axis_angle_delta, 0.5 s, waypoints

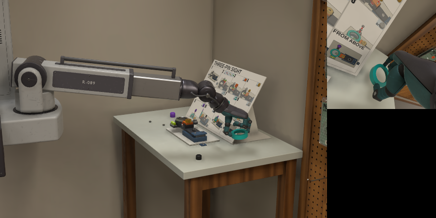R 807 -149 65, 16 -3 -99, 98 -12 16, 31, tips 15 12 113, 14 84 115, 7 32 72, -8 29 66, -17 31 58. Base. Camera -84 -1946 733, 30 91 -28, 95 -31 0

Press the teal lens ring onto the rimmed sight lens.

position: -7.1 9.3 4.2; rotation: -0.12 -0.89 0.43 12.9; gripper: 1.6; thumb: 0.2 2.4 -0.5; index: 0.4 -2.8 -0.7; middle: 0.0 0.1 -0.2; ring: 0.0 0.0 -0.3; little: 0.0 0.0 -0.1
base: 0.0 0.0 0.0
